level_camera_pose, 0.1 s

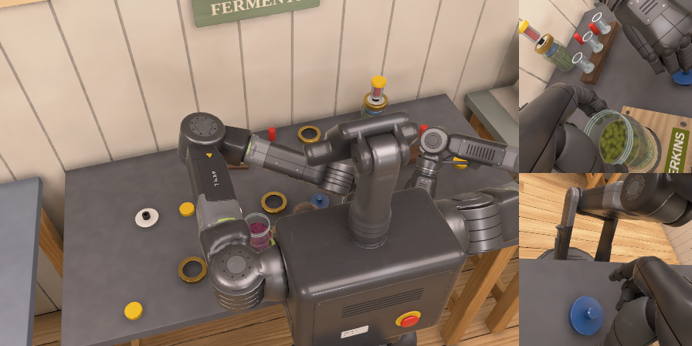R 367 1083 779, 0 100 0, -41 0 -91, 72, tips 15 -12 123, 15 106 124, 6 43 75, -10 40 66, -21 39 59. L 196 1013 784, 1 100 -1, -52 0 -85, 59, tips 15 -9 125, 24 -82 125, 6 -82 125, -10 -43 56, -22 -42 51. Base. Camera 1134, -4 75 66, 100 5 0
R592771445500600500459500409072t500500500i500500500m500500500r500500500l500500500 L549753446501600499448500415059t500500500i500500500m500500500r500500500l500500500 B500500500

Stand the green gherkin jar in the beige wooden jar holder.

R592771445499600500459500409072i500499500r500501500 L549753446501600499448500415061t500502500i500498500m500498500
